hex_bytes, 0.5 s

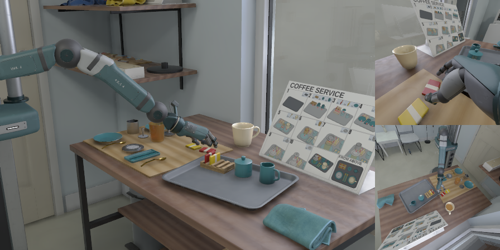R 57 543 1530, 35 76 55, 86 -2 -51, 40, tips 14 9 124, 15 85 125, 7 43 74. Base. Camera 586, -1 29 96, 100 2 0

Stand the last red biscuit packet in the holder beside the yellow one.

7467E78C7800800800942800800800800800800800800800800800800
